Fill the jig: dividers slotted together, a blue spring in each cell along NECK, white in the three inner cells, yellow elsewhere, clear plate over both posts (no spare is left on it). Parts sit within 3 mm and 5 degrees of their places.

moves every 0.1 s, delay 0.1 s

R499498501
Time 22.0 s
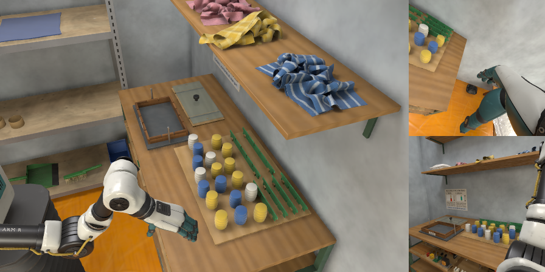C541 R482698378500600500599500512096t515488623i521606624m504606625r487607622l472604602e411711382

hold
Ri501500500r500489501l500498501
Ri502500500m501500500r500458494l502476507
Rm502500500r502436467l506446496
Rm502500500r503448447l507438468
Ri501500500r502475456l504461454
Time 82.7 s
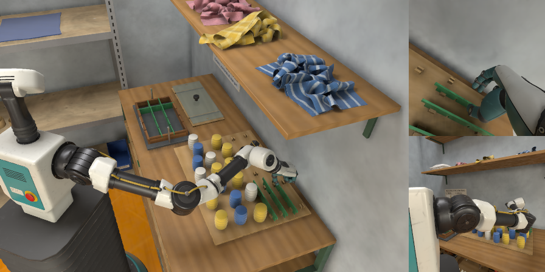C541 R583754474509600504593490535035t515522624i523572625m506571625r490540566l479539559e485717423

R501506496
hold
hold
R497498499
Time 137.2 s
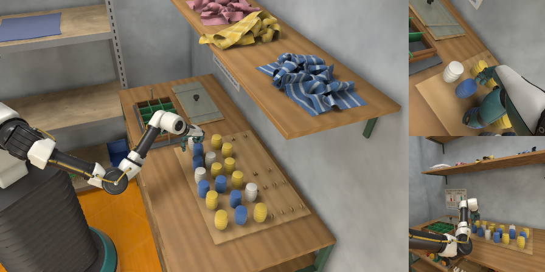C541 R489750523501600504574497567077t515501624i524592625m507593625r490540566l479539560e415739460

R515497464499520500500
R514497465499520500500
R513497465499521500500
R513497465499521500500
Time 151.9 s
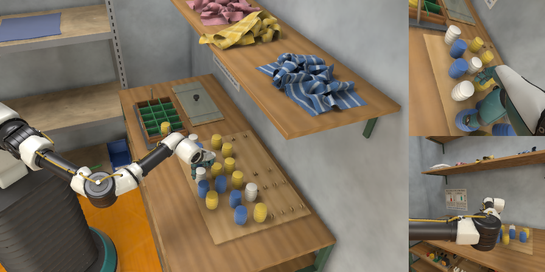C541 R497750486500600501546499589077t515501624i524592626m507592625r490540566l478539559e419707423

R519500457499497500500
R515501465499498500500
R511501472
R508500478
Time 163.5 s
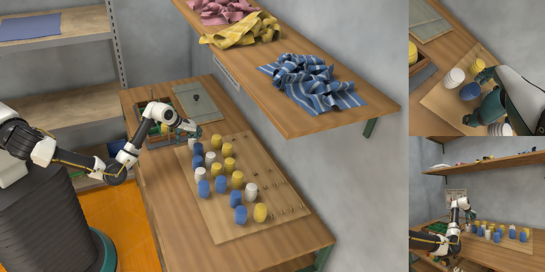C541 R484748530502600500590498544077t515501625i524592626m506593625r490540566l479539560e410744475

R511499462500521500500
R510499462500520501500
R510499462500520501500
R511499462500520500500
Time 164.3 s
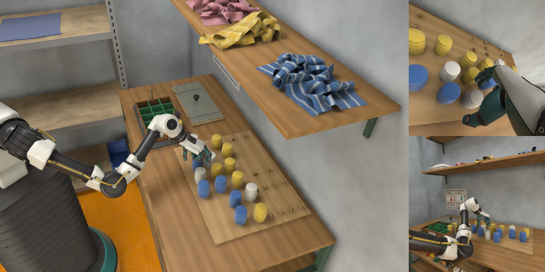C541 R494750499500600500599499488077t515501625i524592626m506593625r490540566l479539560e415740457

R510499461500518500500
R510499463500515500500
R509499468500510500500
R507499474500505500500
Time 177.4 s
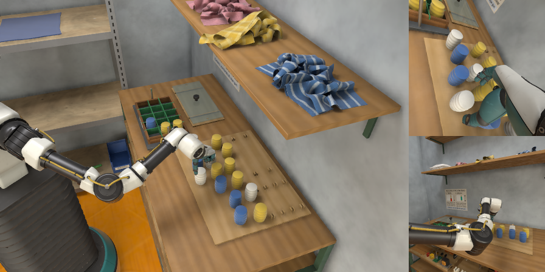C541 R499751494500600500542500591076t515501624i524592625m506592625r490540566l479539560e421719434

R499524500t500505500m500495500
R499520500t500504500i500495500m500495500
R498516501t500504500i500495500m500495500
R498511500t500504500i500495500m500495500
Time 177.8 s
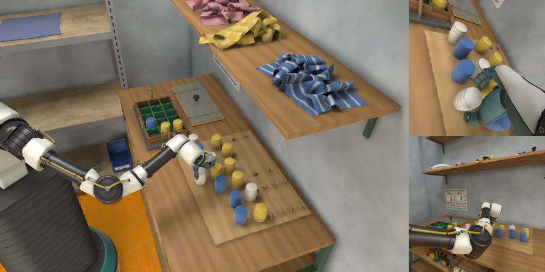C541 R499759494500600500542500591065t515507624i524587625m506586625r490540566l479539560e420723435

Rt500504500i500495500m500495500
Rt500504500i500495500m500495500
R498498500t500504500i500495500m500495500
Rt500504500i500495500m500495500
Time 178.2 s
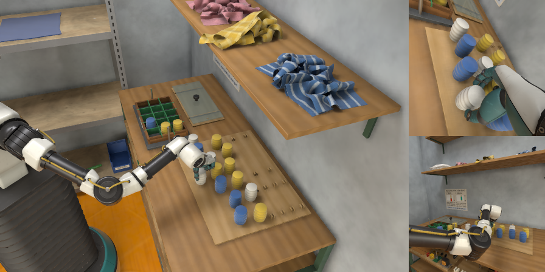C541 R499763494500600500542500591053t515512624i524579625m506579625r490540566l479539560e419724435

Rt500504500i500495500m500495500
Rt500504500i500495500m500495500
Rt500499500i499500500m500495500
Rt500503500i500498500m500499500
Rt500510499i499496499m500498499r500500498l500500498
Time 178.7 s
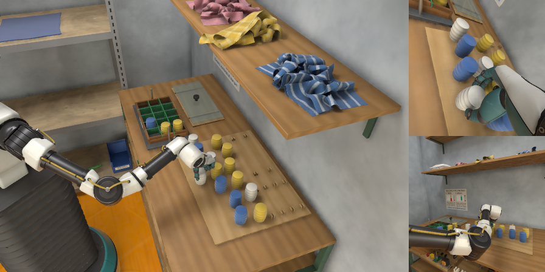C541 R499763494500600500542500591047t515513625i524576626m506573626r490540566l479539560e419724435

Rt501516498i500493499m500496498r500500497
Rt501516498i499493499m500494498l501500497
Rt501516498i499491499m500492498r500500497l501501497
Rr500500497
R498494500r500500497l500500498
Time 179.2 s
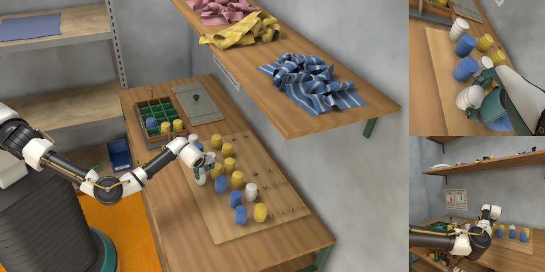C541 R499763494500600500542500591045t515515624i524575626m506574625r490540563l479539557e419724435

R498485500r500500497l500500498
R498474500
R498466500r500501497l500501498
R496459504
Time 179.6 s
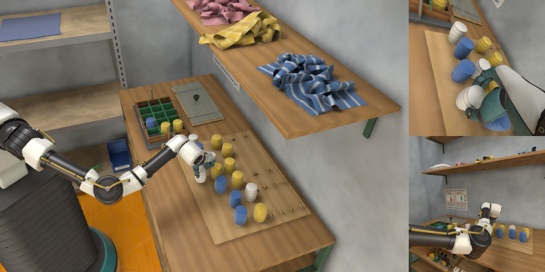C541 R499758494500600500542500591044t515515625i524575626m506573625r491540560l479540554e420722435

R492453512
R486457523r499501498l500501498
R479468536
R474480546
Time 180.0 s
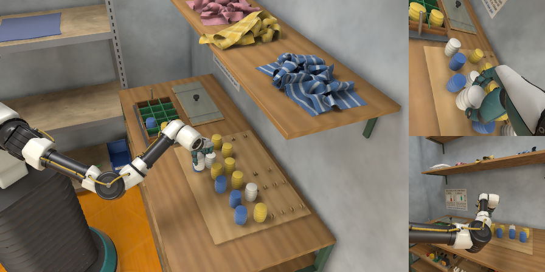C541 R496742498501600500542500591044t515515625i524575626m506573625r490541557l479541552e422719438

R472488550t502516497r500502499
R472493550
R471495550
R471495550
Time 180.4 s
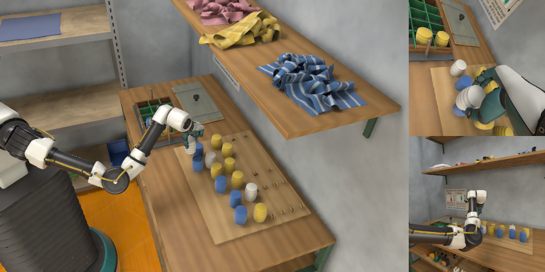C541 R486736517500600500542500591044t515515624i524575626m506573625r490543556l478541551e422727453

R471495551
R472495551
R472495550
R471495550
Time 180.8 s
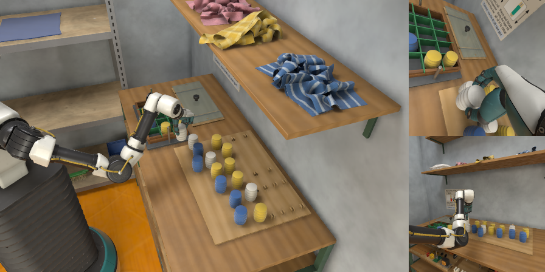C541 R475735537500600500542500591044t516515624i524575626m506573625r490543556l478541551e417735474

R471495550
R472495550
R472495550
R472498550
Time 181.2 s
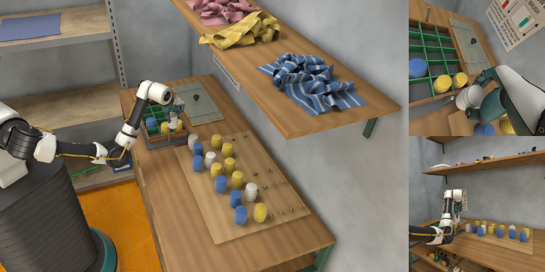C541 R463734557500600500542500591044t516515624i524575626m506573625r490543556l478541551e407736497

R472501550
R474506545
R477513538500499500500
R484519527
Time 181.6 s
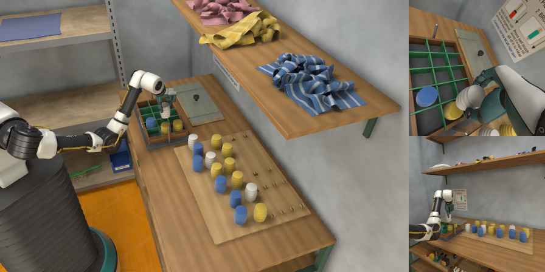C541 R452735577500600500542500591044t516515624i524575626m506573625r490543556l478541551e396733513

R490522516
R495521507
R497517502
R498511500
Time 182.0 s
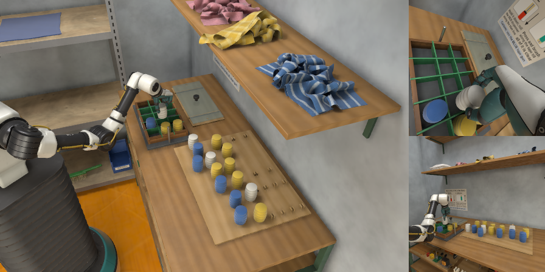C541 R448744585500600500541500591044t516515624i524575626m506573625r490543556l478541551e390736516

R498505499
hold
hold
hold
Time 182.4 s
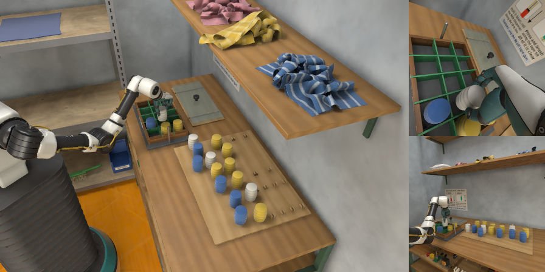C541 R448747585500600500541500591044t516515624i524575626m506573625r490543556l478541551e389738515

Rt500516498i499491498
hold
R500498499
hold
hold
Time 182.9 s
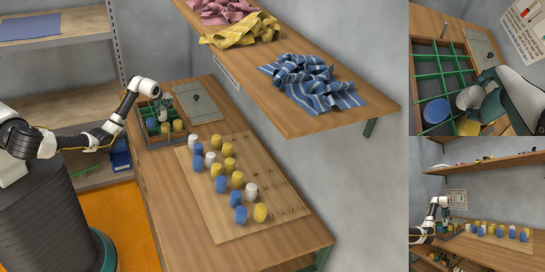C541 R448747585500600500541500591044t515515624i524574625m506573625r490543556l478541551e389738515

R498498500
hold
R498499500
R498503500
R498507500
R498513500
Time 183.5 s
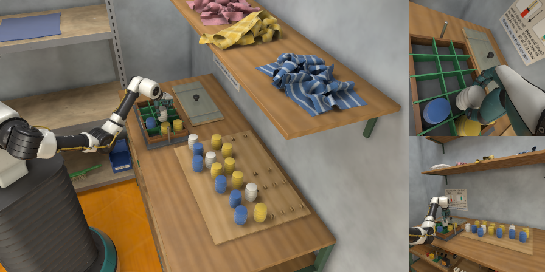C541 R448748585500600500541500591044t515515624i524574625m506573625r490543556l478541551e389738515

R499517500
R499520500
R499519500
R498517500
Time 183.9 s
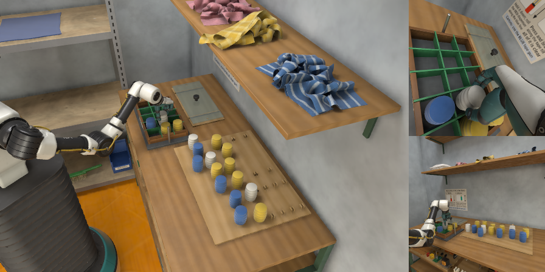C541 R448756585500600500541500591044t515515624i524574625m506573625r490543556l478541551e388741514

R498512500500500500500t502516498m500494499
R498508499
R499505499
hold
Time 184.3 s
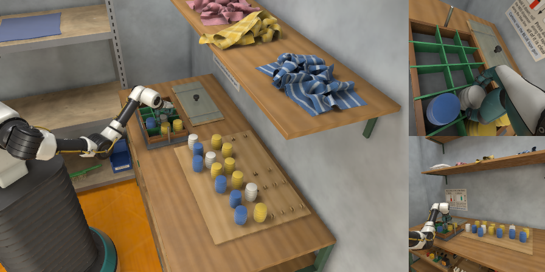C541 R448761585499600500541500591044t515515624i524574625m506573625r490543556l478541551e387743512

hold
hold
R499499500t501508499i499496499m500497499
Rt499500500i500499500m500499500
Rt500498500i500502500m500502500
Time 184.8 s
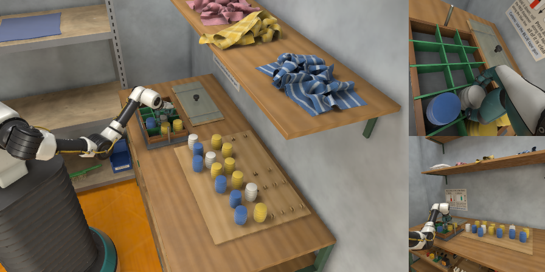C541 R448761585500600500541500591045t516514624i524575625m506573625r490543556l478541551e387743512

Rt500496500i500504500m500504500
Rt500491500i500512500m500514500r500499502l500499501
Rt500485500i500517500m500519500r500497503l501497503
Rt500490500i500513500m500515500r500498506l500498505
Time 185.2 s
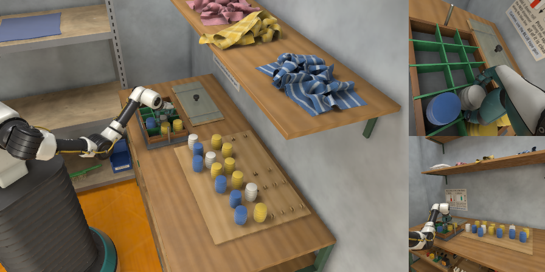C541 R448762585499600500541501591054t516510624i524580625m507578626r490543556l478541551e387743512

Rt500496500m500507500r500499504
R498498500r500500503l500500503
Rr500500502
R498493500r500500502l501500502
R498485500r500500502
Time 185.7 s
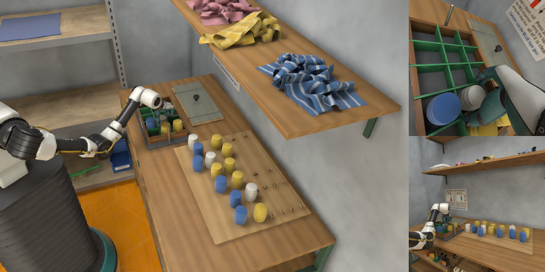C541 R448762585500600500541500591077t515501625i524592625m507593626r490540562l478539556e387743512

R500474498r500500502l501500502
R501467495r500500502
R507465486500499500500r500500502l500500502
R516469472500498500500
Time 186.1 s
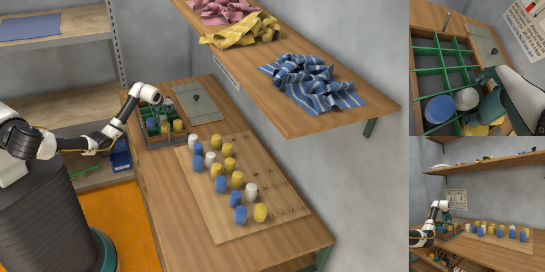C541 R448754584500600500541500591077t515501625i524592625m507593626r490541564l479539559e389741513

R524479459500496500500
R528489452500495500500
R529497450500494500500
R529501450500495500500
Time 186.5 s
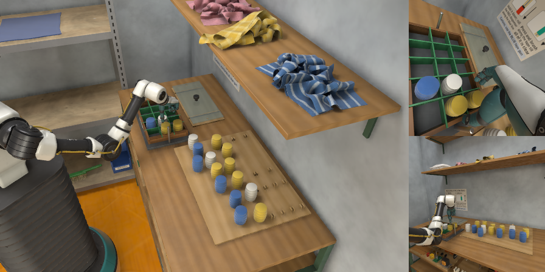C541 R457745570500600500537500593077t515501625i524592625m507593626r490541566l479539560e399739504

R529502450500494500500
R528504450500494500500
R529503451500494500500
R529503451500495500500
